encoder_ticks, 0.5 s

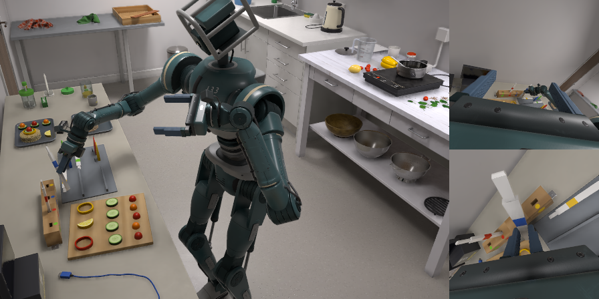R joints 29 48 -30 102 36 -75 76, 549 -331 944, 56 -5 -83, -60 -71 -36, 17. L joints 32 47 18 138 -91 69 27, 387 197 1331, 67 -74 -7, -68 -66 32, 110. Torso joints 466. Base. Camera 870 1055 1804, -54 -67 -51, -78 63 0
2379,2596,1706,3213,2460,1199,2911,17,2409,2582,2254,3623,1007,2830,2354,110,466,0,0,2048

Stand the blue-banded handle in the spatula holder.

2496,2547,1593,3158,2403,1157,2719,0,2409,2581,2254,3623,1007,2830,2354,110,466,0,0,2048
